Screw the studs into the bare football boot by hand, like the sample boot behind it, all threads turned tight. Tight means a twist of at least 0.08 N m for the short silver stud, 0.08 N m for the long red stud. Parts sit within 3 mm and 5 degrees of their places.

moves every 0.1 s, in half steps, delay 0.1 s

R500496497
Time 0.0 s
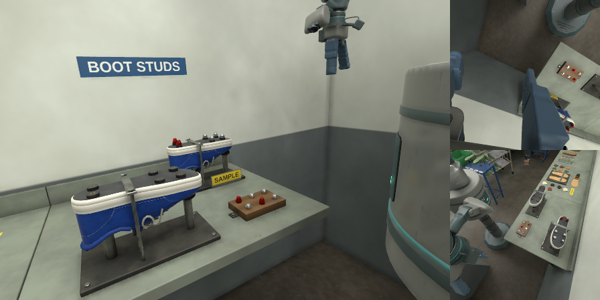C514 R590490458501600500425500434090e588375377

R500500497
R501506496e499512504
R500516494e500522503
R500524494e500532503
R500532497e500540503
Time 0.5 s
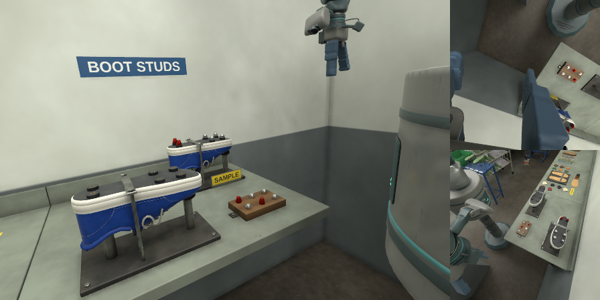C514 R590492458500600500425500434090e588377377

R500540497e499546504
R500548497e499550507
R500550497e499550507
R500548497e500550506
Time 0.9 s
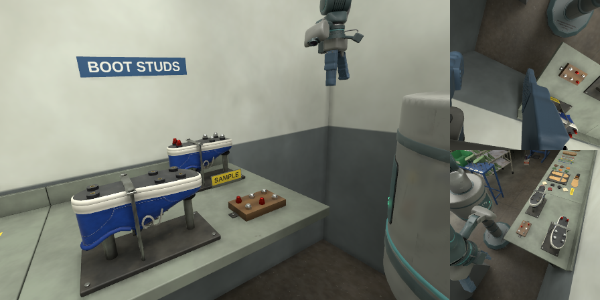C514 R590501458500600500425500434090e588386377

R500542497e500548503
R500540497e500546503
R500540497e499546504
R498538496e500546503
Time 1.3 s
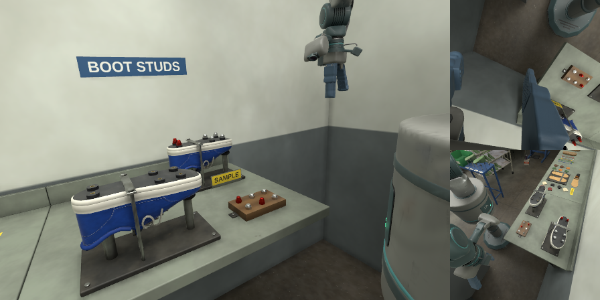C514 R590511458500600500425500434090e588395378

R498540496e500546503
R500538497e500546503
R500542497e500548506
R500540497e500548503
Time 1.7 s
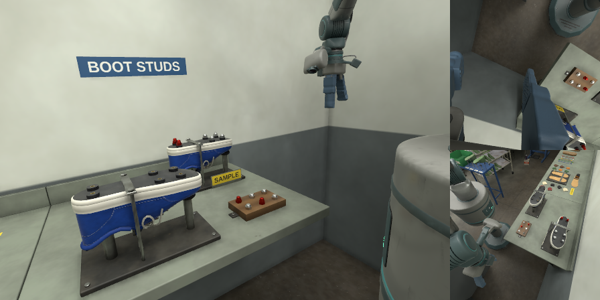C514 R590519458500600500425500434090e588404378

R501544496e500548503
R501540496e500548503
R500542497e500548503
R500538497e500548503
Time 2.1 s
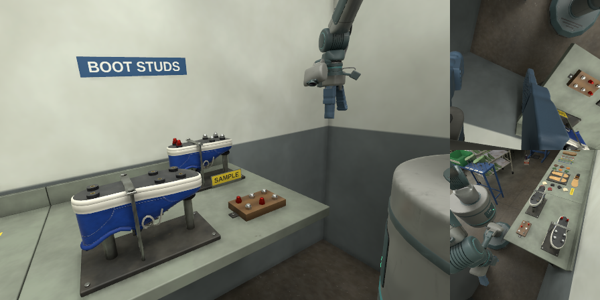C514 R590529458500600500425500434090e588413378

R500542497e500548503
R500542497e500548503
R500542497e499548504
R500540497e500546503
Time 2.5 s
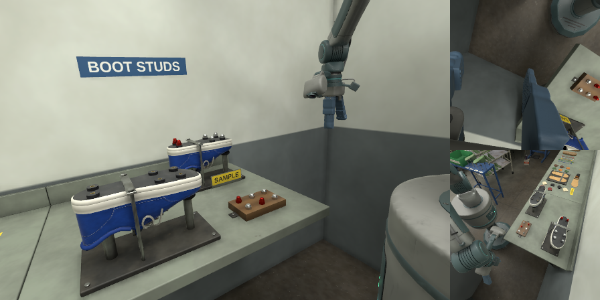C514 R590538458500600500425500434090e588422378

R500538497e500546503
R500540497e500546503
R500540497e500546503
R500540497e500546503
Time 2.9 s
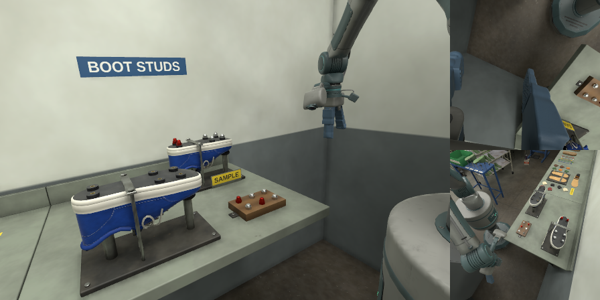C514 R590547458500600500425500434090e588431378

R500540497e500546503
R500540497e500546503
R500536497e499544502
R500526497e498540499
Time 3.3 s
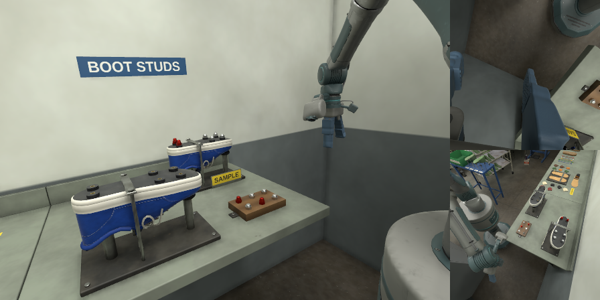C514 R590555458500600500425500434090e588440378

R500516497e498530499
hold
R500500497
hold
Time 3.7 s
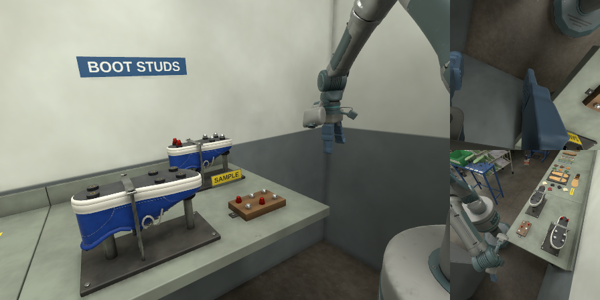C514 R590560458500600500425500434090e588446377

hold
R500500497
hold
R491498492500496500500
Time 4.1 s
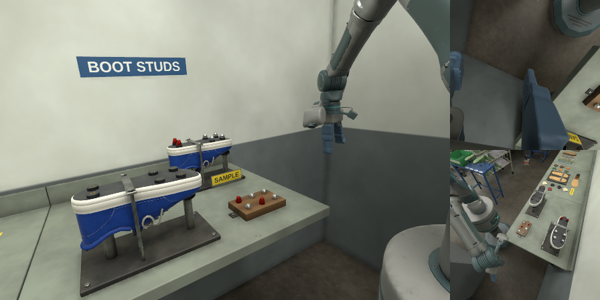C514 R590560458500600500425500434090e588445377

R476498485502492501489
R456496474500484503500
R439496465499478501479
R419496457497474503500
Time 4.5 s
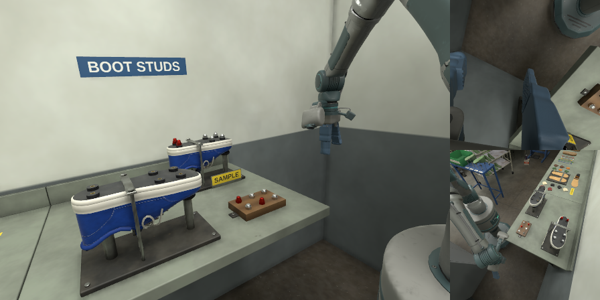C514 R586560455500600500429500429079e586444375

R404496450497474503489
R394498442497474503500
R387498438497472502490
R384500437497472502500
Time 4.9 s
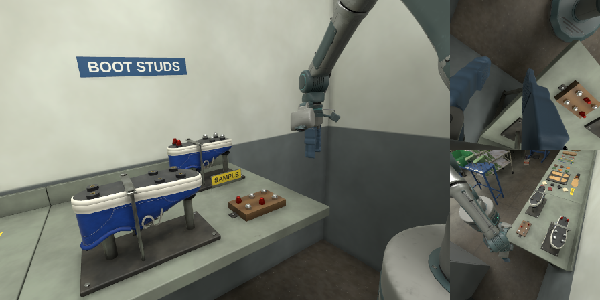C514 R567560446499600498443498418058e578440370

R382500438497474502489
R382500439497474504500
R384502439497472504487
R386504438495472504500
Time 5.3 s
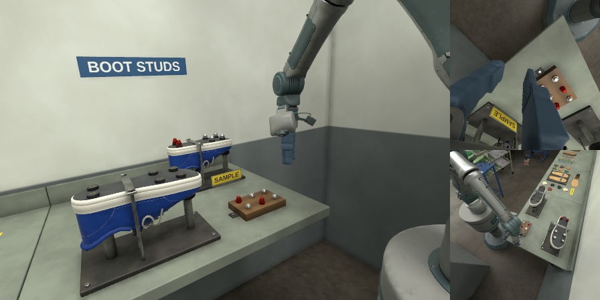C514 R543560434499600496460496408036e568438365

R389506441494474502500
R400508447496474501500
R416512453497476503500
R437516464496482503500
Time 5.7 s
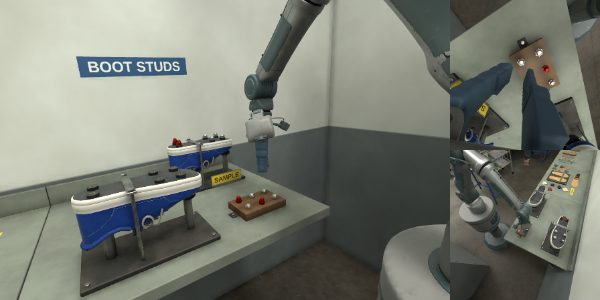C514 R521562422499600493479493402023e558439361

R455518475498490502500
R474514487
R491506493
R500500498
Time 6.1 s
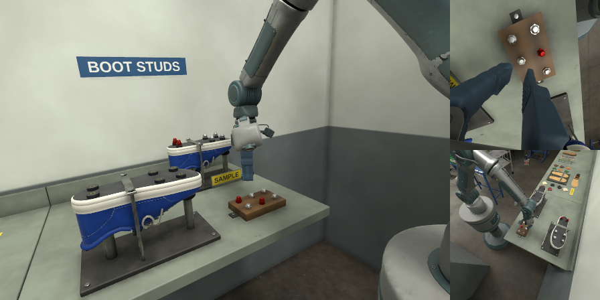C514 R511566417499600492488492401023e552441361

hold
hold
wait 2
R502496498500498500500
hold
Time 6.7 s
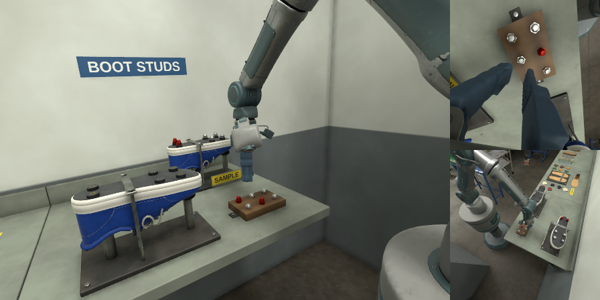C514 R511566417499600492488492401023e552441361

R502496498500500500500
hold
hold
R509520493
R519542488500498500500
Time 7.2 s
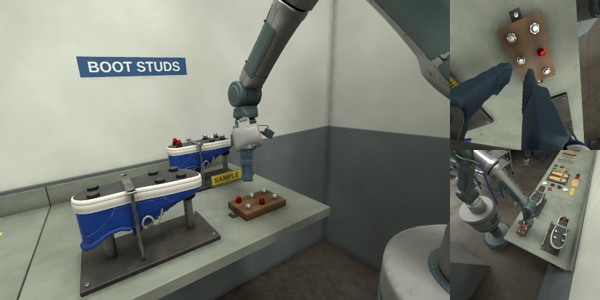C514 R511566416499600492488491401023e552441361

R517554488
R508548497
R502540500
R502530502
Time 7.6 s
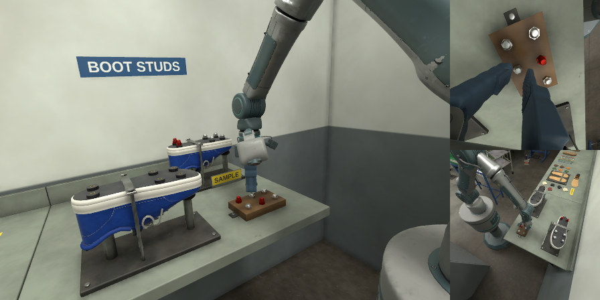C514 R513575415499600491489491401023e551444365

R502522500
R502516500
R500508500
hold
